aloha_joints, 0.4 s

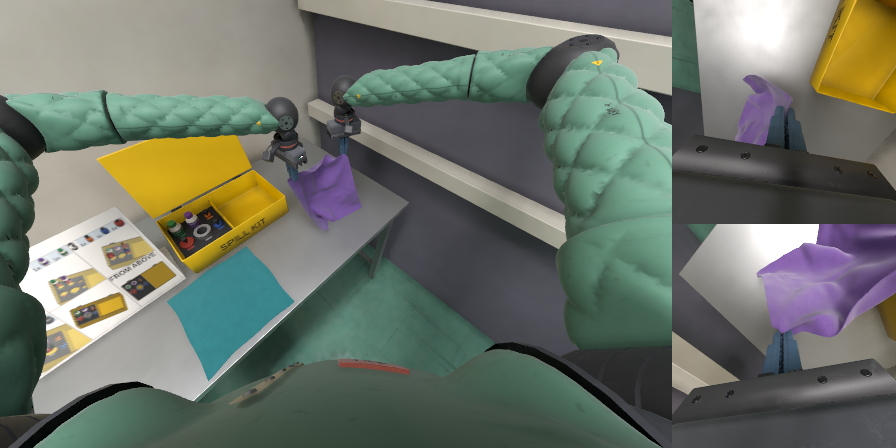R joints 97 29 -110 87 -84 74 40, 871 -100 242, 0 0 -100, -27 96 0, 2. L joints 92 36 -102 107 -92 79 -157, 741 82 244, 0 0 -100, 74 67 0, 2. Torso joints 796. Base. Head -5 52. Camera 142 -7 747, 61 -6 -79, -9 -100 0
[1.607, 0.632, -1.780, 1.864, -1.610, 1.375, -2.739, 0.02, 1.691, 0.514, -1.914, 1.524, -1.458, 1.287, 0.702, 0.02, 0.796, 0.000, 0.000, 0.000, -0.090, 0.905]

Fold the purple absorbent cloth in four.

[1.672, 0.637, -1.734, 1.778, -1.523, 1.444, -2.765, 0.00, 1.731, 0.442, -1.863, 1.350, -1.384, 1.380, 0.464, 0.04, 0.801, 0.000, 0.000, 0.000, -0.090, 0.904]
